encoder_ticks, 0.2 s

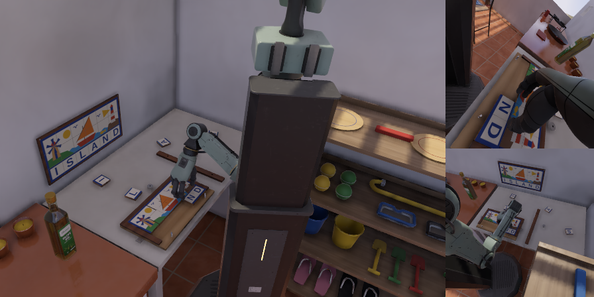R joints -50 -6 115 31 -110 -87, 202 284 71, 12 -7 -99, -84 52 -13, 66, tips 20 13 149, 31 99 150, 8 99 150, -14 48 79. Torso joints 715. Base. Camera -954 224 1145, 81 -6 -59, -1 -100 8
1477,1975,3359,2402,796,1054,66,20,13,149,31,99,150,8,99,150,-14,48,79,715,0,0,2048

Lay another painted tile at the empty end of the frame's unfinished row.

1483,2016,3316,2449,861,1158,67,20,13,149,31,98,150,8,99,150,-14,48,79,715,0,0,2048
